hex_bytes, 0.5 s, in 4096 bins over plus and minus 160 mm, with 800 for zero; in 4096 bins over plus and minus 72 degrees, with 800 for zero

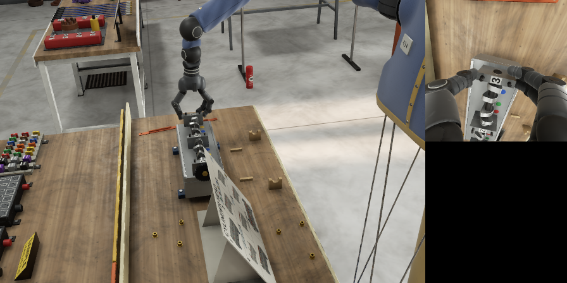R -134 922 1719, -6 100 -2, 95 7 30, 64, tips 0 -48 176, 15 30 168, -15 48 170. Base. Camera 1081, -3 52 85, 100 5 0

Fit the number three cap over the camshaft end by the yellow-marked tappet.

8067FA7DB8008008007CB8006FE81880089D87980090986C800800800
